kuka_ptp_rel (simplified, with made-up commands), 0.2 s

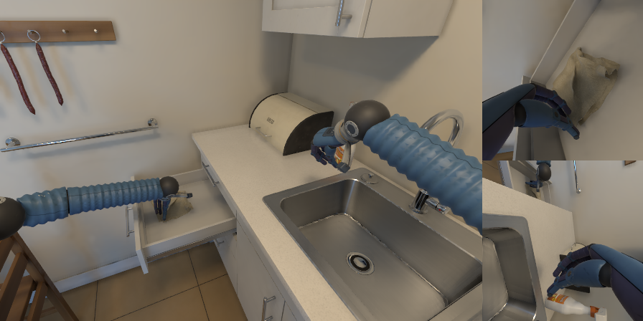R joints 110 43 -85 90 81 -59 -22, 910 -206 1087, 47 -24 -85, 45 89 0, 18, tips 15 25 144, 23 58 142, 6 58 142, -11 58 138. L joints 89 45 -98 77 50 -83 84, 875 467 668, -20 12 -97, -66 -75 4, 29, tips 15 -20 144, 23 -64 142, 6 -64 142, -10 -65 137. Torso joints 245. Camera 241 -167 1457, 80 31 -51, 36 -93 0

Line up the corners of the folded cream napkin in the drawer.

R: GRIP(17.5)
L: PTP_REL {A1 0.47, A2 0.53, A3 0.34, A4 0.31, A5 -0.31, A6 0.78, A7 -1.57}
L: GRIP(39.2)
L: SET_thumb({thumb_x 0.0, thumb_y 5.6, thumb_z 0.0})
L: SET_index({index_x 0.0, index_y -6.3, index_z 0.0})
L: SET_middle({middle_x 0.0, middle_y -6.3, middle_z 0.0})
L: SET_ring({ring_x 0.0, ring_y -5.6, ring_z 0.0})
